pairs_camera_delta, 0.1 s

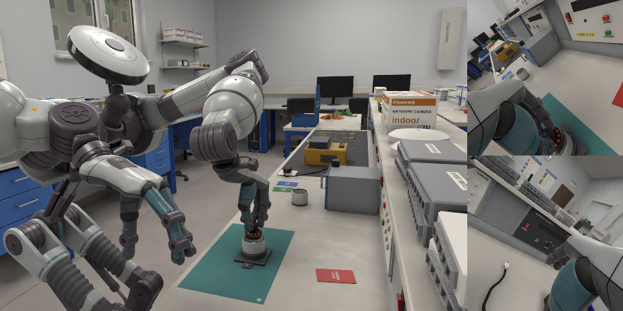R -127 149 553, 23 97 -2, 76 -20 -62, 119, tips 21 -14 152, 30 130 154, 6 130 154. L 48 167 878, 3 98 22, -58 20 -79, 14, tips 21 -40 153, 34 -75 155, 9 -74 155. Base. Camera 458, -2 -97 -22

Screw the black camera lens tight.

R: position x=+0 y=-1 z=+0 thumb thumb_x=+0 thumb_y=+0 thumb_z=+0 index index_x=+0 index_y=+0 index_z=+0 middle middle_x=+0 middle_y=+0 middle_z=+0 | L: position x=+0 y=+2 z=+2 rotation rx=+0.6 ry=+24.4 rz=+5.6 grip=-14 thumb thumb_x=+1 thumb_y=-7 thumb_z=-2 index index_x=-1 index_y=+5 index_z=-2 middle middle_x=-1 middle_y=+3 middle_z=-2 | base forward=+0 left=+0 turn_left=+0.0
